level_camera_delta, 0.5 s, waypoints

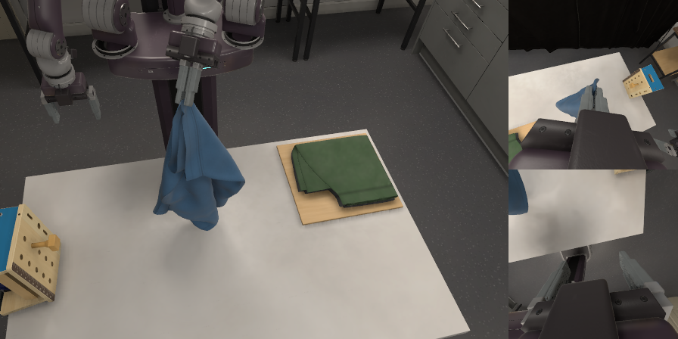R -429 805 761, 0 100 0, -98 0 -18, 94. L -109 574 595, -18 69 -70, -97 0 25, 7. Base. Camera 1139, 4 80 60, 100 -5 0

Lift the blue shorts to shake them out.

R500500499 L500500500500500500501 B500500500
